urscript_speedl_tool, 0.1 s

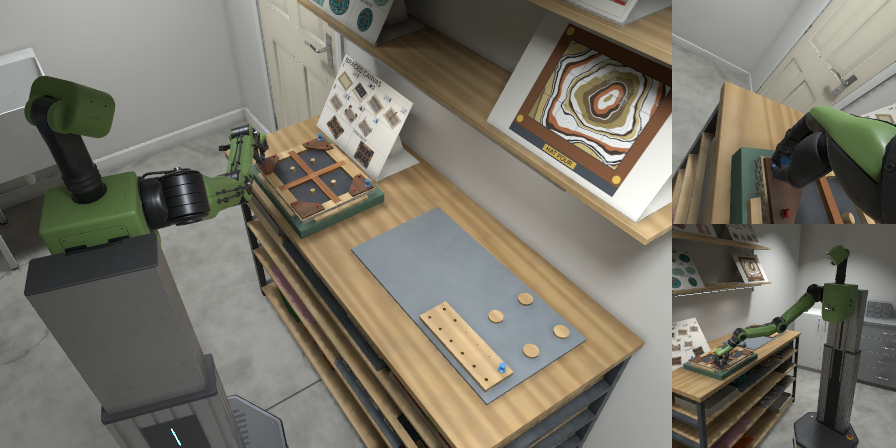R -336 1213 1594, 13 99 10, 2 -10 99, 1, tips 15 37 124, 24 53 125, 7 53 124, -10 42 57. Base. Camera 1294, -4 70 72, 100 6 0

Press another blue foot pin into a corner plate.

speedl(in_tool([-0.001, -0.002, 0.011, 0.00, 0.00, 0.00]), a=5)
rq_move(255)
set_thumb([0.000, 0.000, 0.000])
set_index([0.000, 0.000, 0.000])
set_middle([-0.008, 0.013, 0.008])
set_ring([0.000, 0.000, 0.000])
set_base([0.000, 0.000, 0.00])
